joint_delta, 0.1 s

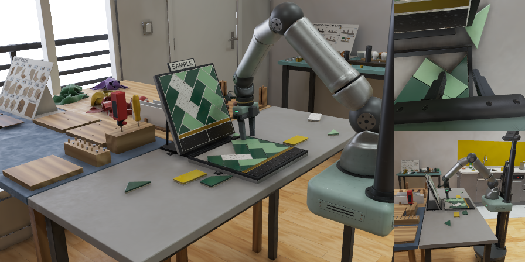R joints -12 39 -28 102 21 50 -26, 533 -85 36, -10 0 -100, -1 -100 0, 50. Torso joints 522. Base. Camera -406 1235 581, 64 -70 -31, -74 -67 -3

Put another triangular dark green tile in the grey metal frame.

B500500500
